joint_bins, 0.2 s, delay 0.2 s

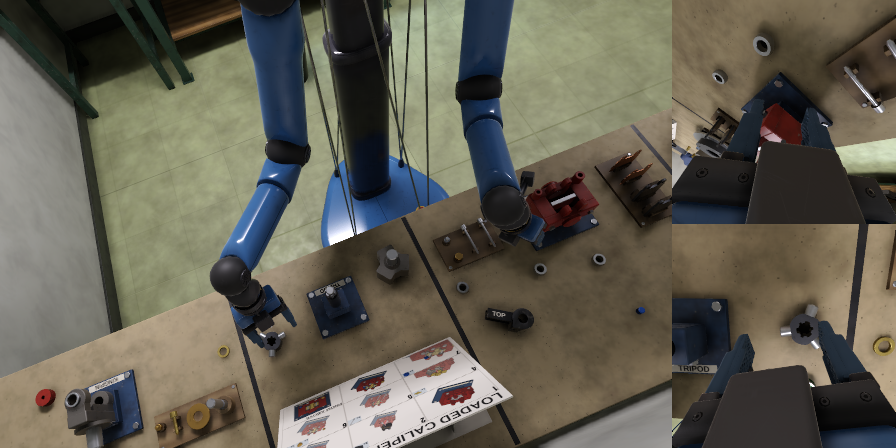R joints 38 11 93 15 -91 -46, 492 -461 73, 33 7 -94, 19 -98 0, 74. L joints -22 16 90 -28 -110 -45, 515 146 104, 7 45 -89, -84 -46 -30, 45. Torso joints 804. Base. Camera 757 -296 1071, -41 5 -91, 36 93 -11

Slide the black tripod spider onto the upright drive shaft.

129 130 123 128 131 127 201 128 128 127 128 128 128 121 128 128 128 128
